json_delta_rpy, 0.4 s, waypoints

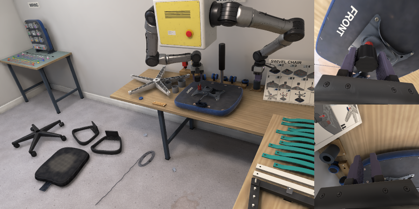R 396 -330 817, -1 0 -100, -100 -2 1, 18. L 275 87 818, 0 0 -100, 50 -87 0, 43. Base. Camera -1225 -672 1640, 67 53 -52, 55 -82 -14

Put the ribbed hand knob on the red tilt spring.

{"right": {"position": {"x": -0.1, "y": -0.3, "z": 0.1}}, "left": {"position": {"x": -11.8, "y": -19.5, "z": -7.8}, "rotation": {"roll": 0.0, "pitch": 0.1, "yaw": -0.1}, "grip": 0.41}, "base": {"forward": -0.1, "left": 0.1, "turn_left": 0.0}}
